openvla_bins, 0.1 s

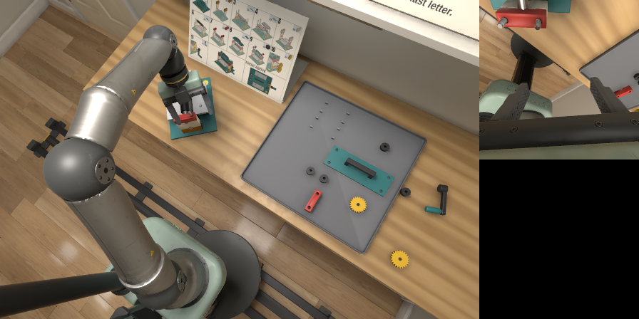R -131 -128 849, 23 63 74, 95 -30 -4, 86. Base. Camera 958, -14 -29 -95

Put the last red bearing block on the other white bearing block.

146 139 128 131 124 120 199 128 128 128
